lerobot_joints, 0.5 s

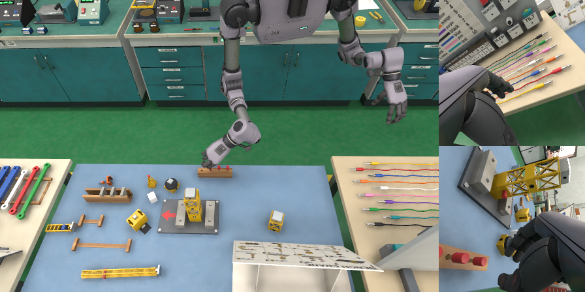R joints -4 2 96 -49 -88 33, 352 -427 839, -44 -43 -79, 70 -72 0, 26, tips 15 27 124, 22 67 125, 5 67 125, -11 40 66, -27 38 60. L joints -11 28 138 19 -87 20, 396 329 968, 0 0 -100, -100 0 0, 96, tips 15 12 123, 26 -105 124, 5 -106 125, -16 -106 122, -40 -102 103. Torso joints 494. Base. Camera 1028 -508 1802, -61 12 -79, 24 97 -4
{"right_j1.pos": -3.6, "right_j2.pos": 2.4, "right_j3.pos": 95.7, "right_j4.pos": -48.6, "right_j5.pos": -87.7, "right_j6.pos": 33.2, "right_grip.pos": 27, "right_thumb_x.pos": 15.1, "right_thumb_y.pos": 26.7, "right_thumb_z.pos": 124.2, "right_index_x.pos": 22.3, "right_index_y.pos": 67.3, "right_index_z.pos": 125.3, "right_middle_x.pos": 5.0, "right_middle_y.pos": 67.3, "right_middle_z.pos": 125.0, "right_ring_x.pos": -11.3, "right_ring_y.pos": 39.9, "right_ring_z.pos": 66.0, "right_little_x.pos": -27.1, "right_little_y.pos": 37.9, "right_little_z.pos": 59.7, "left_j1.pos": -10.7, "left_j2.pos": 27.9, "left_j3.pos": 137.8, "left_j4.pos": 18.6, "left_j5.pos": -86.6, "left_j6.pos": 20.2, "left_grip.pos": 100, "left_thumb_x.pos": 15.1, "left_thumb_y.pos": 12.0, "left_thumb_z.pos": 123.1, "left_index_x.pos": 25.9, "left_index_y.pos": -105.5, "left_index_z.pos": 124.4, "left_middle_x.pos": 5.0, "left_middle_y.pos": -106.2, "left_middle_z.pos": 125.3, "left_ring_x.pos": -16.1, "left_ring_y.pos": -106.3, "left_ring_z.pos": 121.7, "left_little_x.pos": -39.7, "left_little_y.pos": -102.1, "left_little_z.pos": 103.2, "t1.pos": 494.2, "forward.pos": 0.0, "left.pos": 0.0, "turn_left.pos": 0.0}

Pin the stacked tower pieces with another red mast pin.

{"right_j1.pos": -2.5, "right_j2.pos": 1.7, "right_j3.pos": 86.6, "right_j4.pos": -49.0, "right_j5.pos": -82.9, "right_j6.pos": 39.3, "right_grip.pos": 16, "right_thumb_x.pos": 15.1, "right_thumb_y.pos": 31.6, "right_thumb_z.pos": 124.2, "right_index_x.pos": 22.2, "right_index_y.pos": 61.3, "right_index_z.pos": 125.3, "right_middle_x.pos": 5.0, "right_middle_y.pos": 62.4, "right_middle_z.pos": 125.0, "right_ring_x.pos": -11.3, "right_ring_y.pos": 39.9, "right_ring_z.pos": 65.8, "right_little_x.pos": -26.9, "right_little_y.pos": 38.0, "right_little_z.pos": 59.8, "left_j1.pos": -10.7, "left_j2.pos": 27.9, "left_j3.pos": 137.7, "left_j4.pos": 18.7, "left_j5.pos": -86.6, "left_j6.pos": 20.2, "left_grip.pos": 100, "left_thumb_x.pos": 15.0, "left_thumb_y.pos": 12.0, "left_thumb_z.pos": 123.1, "left_index_x.pos": 25.9, "left_index_y.pos": -105.4, "left_index_z.pos": 124.4, "left_middle_x.pos": 5.0, "left_middle_y.pos": -106.2, "left_middle_z.pos": 125.3, "left_ring_x.pos": -16.1, "left_ring_y.pos": -106.3, "left_ring_z.pos": 121.7, "left_little_x.pos": -39.7, "left_little_y.pos": -102.0, "left_little_z.pos": 103.2, "t1.pos": 494.3, "forward.pos": 0.1, "left.pos": -0.1, "turn_left.pos": 0.0}
